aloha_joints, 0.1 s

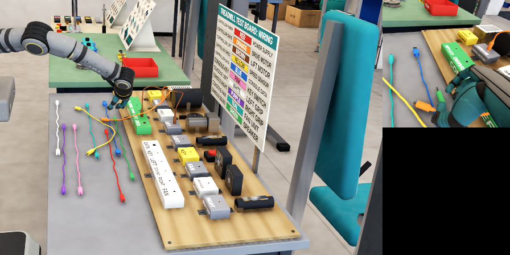R joints 34 71 40 64 1 61 -48, 540 22 856, -48 28 -83, 70 70 -17, 11, tips 14 23 90, 14 56 91, 5 36 62. Torso joints 578. Base. Camera 352 -1774 1542, 25 89 -38, 97 -24 7
[0.602, 1.241, 0.699, 1.114, 0.025, 1.060, -0.835, 0.14, 0.014, 0.023, 0.090, 0.014, 0.056, 0.091, 0.005, 0.036, 0.062, 0.578, 0.000, 0.000, 0.000]

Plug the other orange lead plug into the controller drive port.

[0.597, 1.258, 0.702, 1.112, 0.019, 1.072, -0.861, 0.14, 0.014, 0.023, 0.090, 0.014, 0.057, 0.091, 0.005, 0.036, 0.061, 0.578, 0.000, 0.000, 0.000]
